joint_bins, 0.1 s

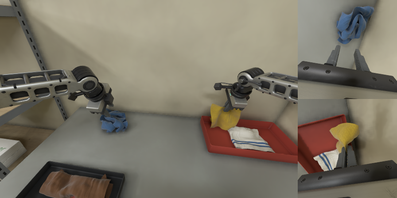R joints 90 55 -97 67 -98 65 -60, 596 -438 145, 36 -10 -93, 90 -24 37, 4. L joints 96 32 -101 86 77 -62 -46, 595 120 181, 45 -12 -88, 85 -22 47, 39. Torso joints 417. Base. Head -6 32. Camera 129 -9 513, 85 -8 -52, -10 -100 0

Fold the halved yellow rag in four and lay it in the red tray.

127 134 127 140 123 125 135 8 128 128 128 128 128 128 128 92 128 128 128 128 128 128
